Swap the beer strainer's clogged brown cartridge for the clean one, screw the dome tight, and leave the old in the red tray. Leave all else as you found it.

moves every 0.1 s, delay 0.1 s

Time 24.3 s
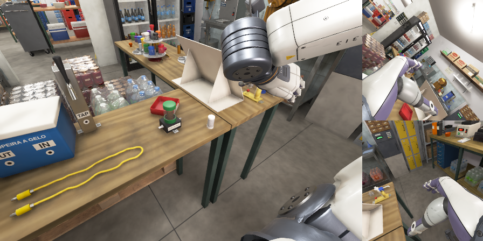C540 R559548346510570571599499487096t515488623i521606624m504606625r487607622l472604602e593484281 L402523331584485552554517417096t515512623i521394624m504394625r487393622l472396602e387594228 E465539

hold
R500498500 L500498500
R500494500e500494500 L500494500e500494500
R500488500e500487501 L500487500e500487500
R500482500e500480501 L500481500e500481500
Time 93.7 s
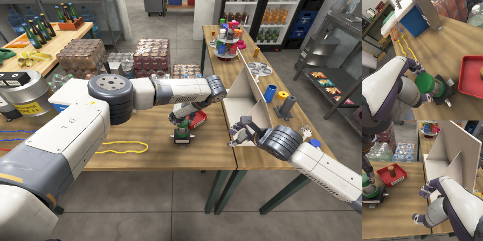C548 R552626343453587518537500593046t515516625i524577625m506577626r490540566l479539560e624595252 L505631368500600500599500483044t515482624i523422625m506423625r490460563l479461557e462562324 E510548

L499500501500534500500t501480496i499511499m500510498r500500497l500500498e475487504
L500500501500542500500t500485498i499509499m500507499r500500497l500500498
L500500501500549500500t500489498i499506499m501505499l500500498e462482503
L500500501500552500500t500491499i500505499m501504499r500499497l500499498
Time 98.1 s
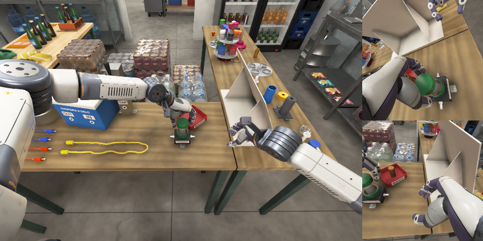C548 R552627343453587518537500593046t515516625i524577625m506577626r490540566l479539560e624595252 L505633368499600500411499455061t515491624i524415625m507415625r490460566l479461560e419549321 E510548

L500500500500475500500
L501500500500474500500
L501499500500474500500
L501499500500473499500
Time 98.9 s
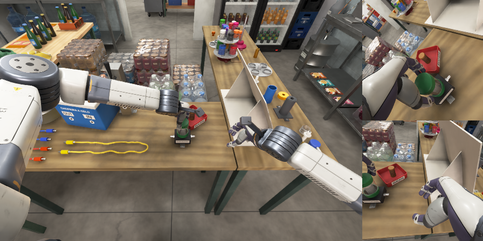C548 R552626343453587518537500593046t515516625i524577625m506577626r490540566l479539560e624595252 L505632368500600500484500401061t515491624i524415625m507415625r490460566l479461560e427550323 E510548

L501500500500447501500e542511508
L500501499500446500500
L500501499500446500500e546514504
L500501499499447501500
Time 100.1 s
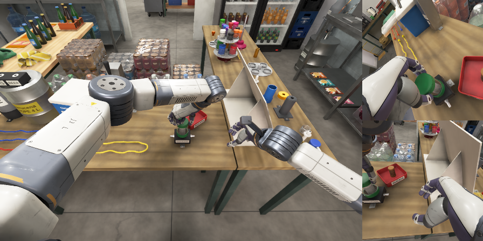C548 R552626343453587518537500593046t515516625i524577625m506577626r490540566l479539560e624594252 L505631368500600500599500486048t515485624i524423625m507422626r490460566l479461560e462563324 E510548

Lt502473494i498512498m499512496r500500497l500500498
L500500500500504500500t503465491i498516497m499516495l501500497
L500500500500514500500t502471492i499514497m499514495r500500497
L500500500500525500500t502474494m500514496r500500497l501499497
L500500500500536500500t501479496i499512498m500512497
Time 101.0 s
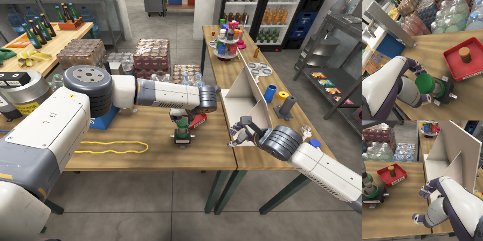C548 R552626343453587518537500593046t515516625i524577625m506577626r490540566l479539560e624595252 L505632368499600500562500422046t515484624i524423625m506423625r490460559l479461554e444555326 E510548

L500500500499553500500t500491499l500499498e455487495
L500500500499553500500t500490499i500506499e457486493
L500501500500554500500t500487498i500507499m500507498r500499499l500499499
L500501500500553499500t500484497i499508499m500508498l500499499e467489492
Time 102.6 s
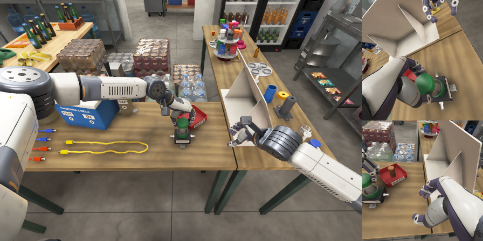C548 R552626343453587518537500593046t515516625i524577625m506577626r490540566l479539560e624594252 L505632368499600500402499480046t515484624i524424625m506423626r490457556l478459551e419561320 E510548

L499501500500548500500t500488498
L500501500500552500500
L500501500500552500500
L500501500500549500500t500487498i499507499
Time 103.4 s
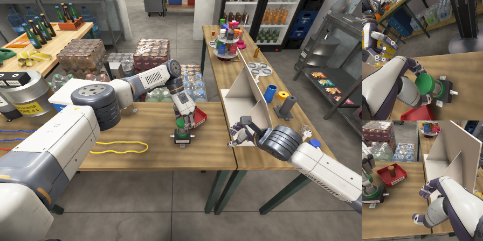C548 R552626343453587518537500593046t515516625i524577625m506577626r490540566l479539560e624594252 L505632367501600499447501585046t515485624i524424625m506424625r490457556l478459551e457568323 E510548

L499500501501501501500t500502500i500497500m500497500
L499500501500497501500t500504500i500495500m500495500
L500500501500490501500t500506500i500493500m500491500r500501502l500501501
L500500500500481500500t500504500m500494500r500500504l501502505e468499502
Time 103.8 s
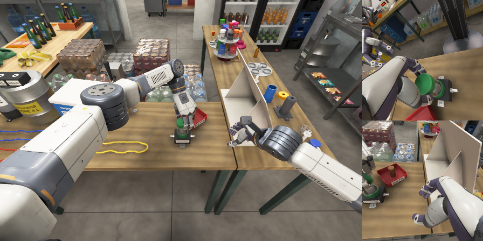C548 R552626343453587518537500593046t515516625i524577625m506577626r490540566l479539560e624594252 L505632368500600500448500586053t515488624i524420625m506420626r490457556l478459551e455568324 E510548

L499500500501470500500r500501504l500501504
L498500500501461500500r500502506l501501503
L499500500500453500500r500502505l500500502e440501493
L500500500500449500500r500501504
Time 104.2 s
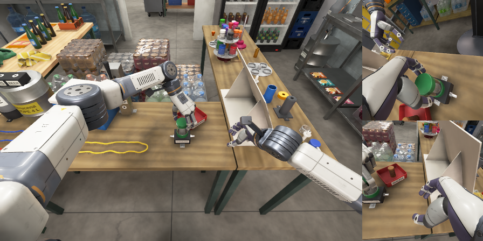C548 R552627343453587518537500593046t515516625i524577625m506577626r490540566l479539560e624594252 L505632368499600500416499554061t515491624i524416625m506415625r490459562l478460555e434568323 E510548

L500500500500450499500l500500502
L501499500501453499500r500500502e462479492
L501499500501458499500l501500502e478461499
L501499500501466499500e492454503
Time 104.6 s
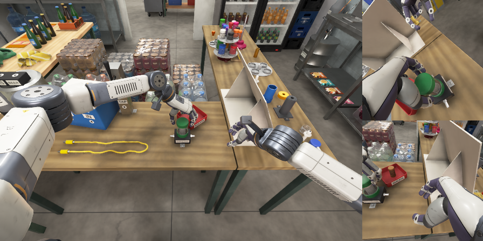C548 R552626343453587518537500593046t515516625i524577625m506577626r490540566l479539560e625594252 L505632368499600500401499489061t515491624i524416625m506415625r490460565l478461557e419560320 E510548

L500501499500471499500
L499500500500474500500l500500501
L499500500500475500500
L500499500500475500500
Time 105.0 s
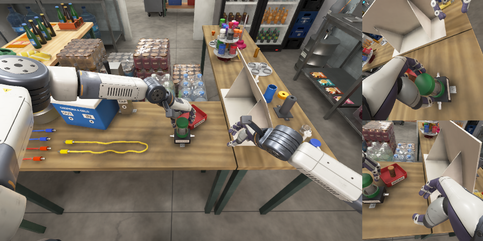C548 R552626343453587518537500593046t515516625i524577625m506577626r490540566l479539560e624594253 L505632368499600500413499451061t515491624i524416625m506415625r490460566l478460559e420545321 E510548

L501500499500474500500
L501500500500473500500
L501500501500472500500
L500500501500464500500
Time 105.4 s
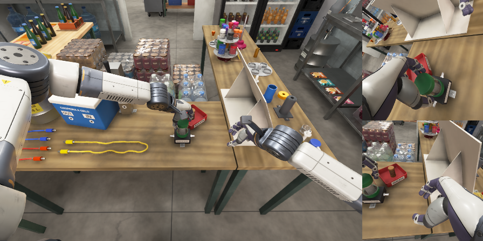C548 R552626343453587518537500593046t515516625i524577625m506577626r490540566l479539560e624594253 L505632367499600500437499423061t515491624i524416625m506415625r490460566l478461559e421546322 E510548

L500500501501455500500
L501500500501448500500e529512508
L501500500501446500500
L501500500500446500500
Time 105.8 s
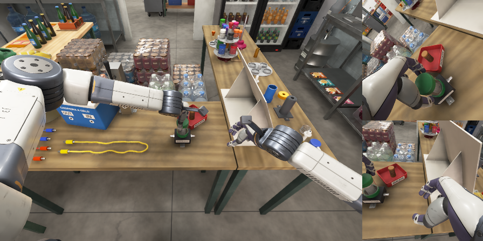C548 R552626343453587518537500593046t515516625i524577625m506577626r490540566l479539560e625594253 L505632368500600500495500400061t515491624i524416625m506415625r490460566l478461559e431552324 E510548

L500501500500446500500e545512506
L500500500500447501500
L500500499500447501500
L501501498499450500500
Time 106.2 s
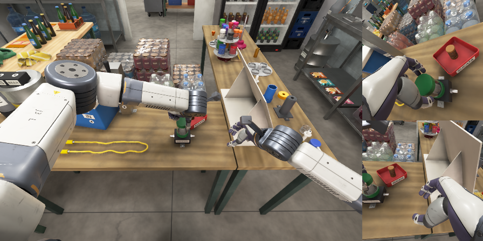C548 R552626343453587518537500593046t515516625i524577625m506577626r490540566l479539560e624594253 L505631368500600501565501424061t515491624i524416625m506415625r490460566l478461559e448557326 E510548

L501501499499453500500t500495500i499505500m500505500e538514496
L500500500499461500500
L500500500500470501500t500495500i500505500m500505500
L499501499500483501500t500496500i500505500m500505500
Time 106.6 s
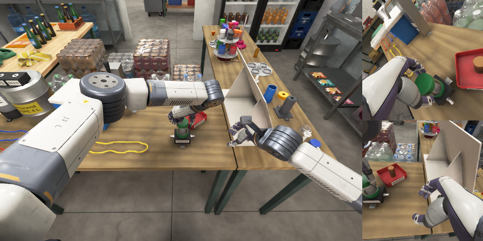C548 R552626343453587518537500593046t515516625i524577625m506577626r490540566l479539560e624594252 L505632368500600500596500471054t515488624i524419625m506418626r490460566l478461559e459562324 E510548

L500500499500493500500t500496500i500505500m500505500
Lt500496500i500501500m500505500
Lt500495500i500503500m500503499
Lt501477496i499512498m500511497r500500498l501500499
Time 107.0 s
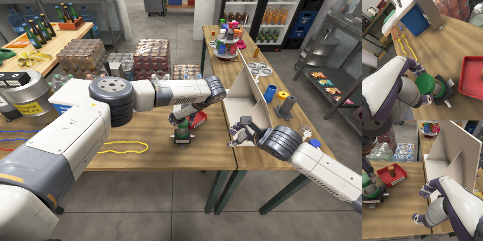C548 R552626343453587518537500593046t515516625i524577625m506577626r490540566l479539560e624594252 L505632368500600500599500487048t515486625i524422626m506423626r490460566l478461559e462564323 E510548

L501500500500506500500t503461488i498520495m500518493r500500497l501500497
L500500500500516500500t504455483i497524494m500522492
L500500501500527500500r500500497
L500500501500537500500t505455482i497526493m500524491r500500497l501499498e471486504
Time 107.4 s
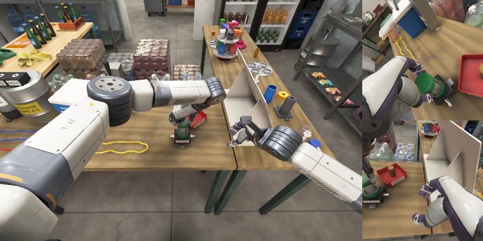C548 R552626343453587518537500593046t515516625i524577625m506577626r490540566l479539560e624594252 L505632368500600500596500472044t515483624i524424625m506424625r490460563l479460556e458562324 E510548

L500500501500545500500l501499498
L500500501500552500500r500500497l500499498e461482503
L500500501500554500500
L500500501499555500500r500499497l500500498e453483497
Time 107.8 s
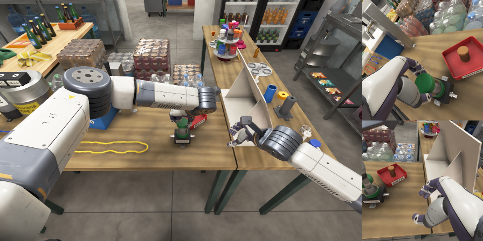C548 R552626343453587518537500593046t515516625i524577625m506577626r490540566l479539560e624594253 L505632368499600500559501419044t515483624i524424625m506424625r490460560l479459554e442556326 E510548

L500500501499555500500
L500500500500555500500r500499498l500499498e457488492
L500500500500554499500
L501500500499552499500r500499498e472486493
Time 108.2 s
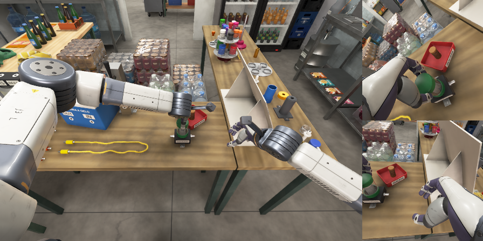C548 R552627343453587518537500593046t515516625i524577625m506577626r490540566l479539560e624594252 L505633368499600500484500401044t515483624i524424625m507424625r490459558l478459552e425551323 E510548

Re501501500 L501501499499548500500e485481495
L501500499500538500500e496478498
L501500499499528499500
L500500499499523500500
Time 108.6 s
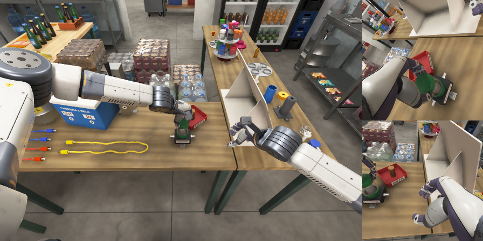C548 R552627343453587518537501593046t515516625i524577625m506577626r490540566l479539560e624594252 L505632368499600500430500428044t515483624i524424625m507424625r490458556l478458551e422543321 E510548

L500500500500522500500
L501500500500523500500e494516499
Re500499500 L501500500500525500500e487536497
L501500500500527500500e488545495
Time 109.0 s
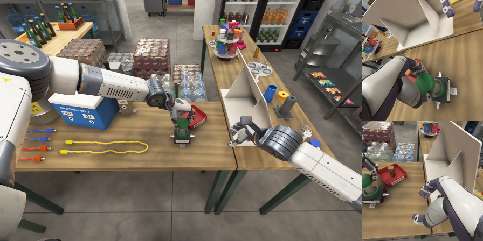C548 R552626343453587518537500593046t515516625i524577625m506577626r490540566l479539560e624594253 L505632368499600500411499454044t515483624i524424625m507424625r490458556l478458551e420549321 E510548

L500500500500528500500e496543496
L500500500500531500500e505542497
L500500500500539501500
L500500499500546500500
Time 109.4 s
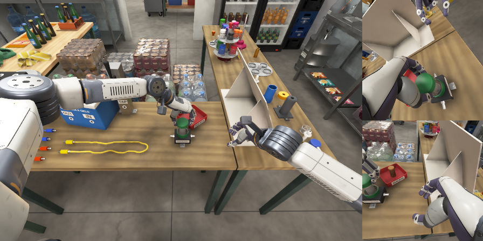C548 R552626343453587518537500593046t515516625i524577625m506577626r490540566l479539560e625594253 L505632368500600500400500494044t515483624i524424625m507424625r490458556l478458551e421565320 E510548

L500500499500549500500
L500500499500548500500
L500500499500542501500
L500500499500535501500
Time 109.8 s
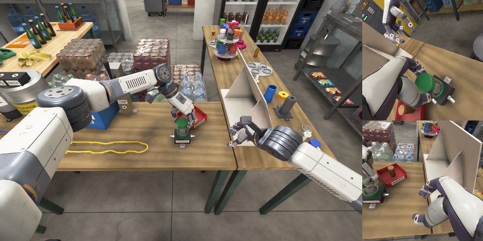C548 R552626343453587518537500593046t515516625i524577625m506577626r490540566l479539560e624594252 L505632368500600500418500557044t515483624i524424625m507424625r490458556l478458551e441569323 E510548

L500500499500529501500
L499500499500525500500
L499500499500521501500m499522492r500499499l500500499
L499500499500518501500
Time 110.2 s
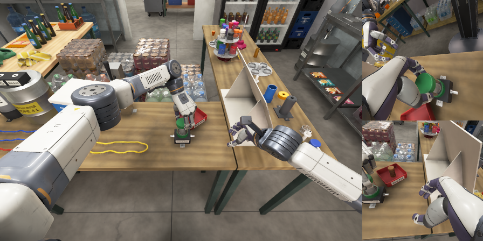C548 R552626343453587518537501593046t515516625i524577625m506577626r490540566l479539560e624594252 L505632368501600500446501584044t518483624i523424625m506425625r490458556l478458551e457568323 E510548

L498500500500516501500
L498500499500514501500
L498500499501509501500t499454482
hold
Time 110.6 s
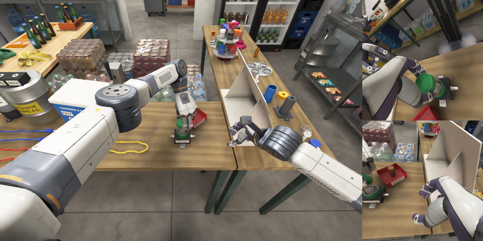C548 R552626343453587518537500593046t515516625i524577625m506577626r490540566l479539560e624594252 L505632368500600500464500593043t520483624i523424625m505426625r490457555l478458551e468567321 E510548

hold
Lt497454482i499525493m501520493
Lt498455484i499524494m501519493
Lt497477495i500512498m501510497
